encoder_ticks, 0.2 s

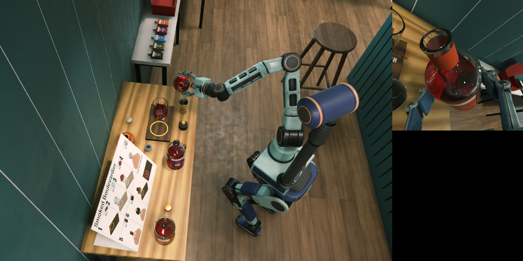R joints 48 44 82 122 53 -54 42, 655 105 985, 89 1 -45, 41 -44 80, 85. Torso joints 224. Base. Camera -99 1011 2330, 31 -45 -84, -75 -65 7
2589,2551,2982,3435,2654,1439,2527,85,224,0,0,2048

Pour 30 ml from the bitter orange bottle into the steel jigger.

2604,2561,2958,3482,2570,1426,2530,76,225,0,0,2048
